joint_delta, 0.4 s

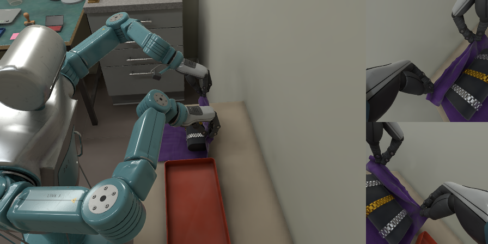R joints 128 21 -93 104 -125 74 -101, 631 1 89, 29 6 -96, 93 21 29, 0, tips 14 38 125, 21 52 126, 4 50 127. L joints 126 54 -90 116 60 -66 59, 632 188 89, 28 -6 -96, -94 19 -28, 0, tips 14 -42 125, 21 -50 126, 4 -48 126. Torso joints 105. Base. Camera 545 -572 717, 1 70 -71, 100 -4 -2

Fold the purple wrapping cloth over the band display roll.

R478520456689318588674501t501506498i500498499m500498498 L432594496703277494657500t501495498i500502499m501500498 B500500500
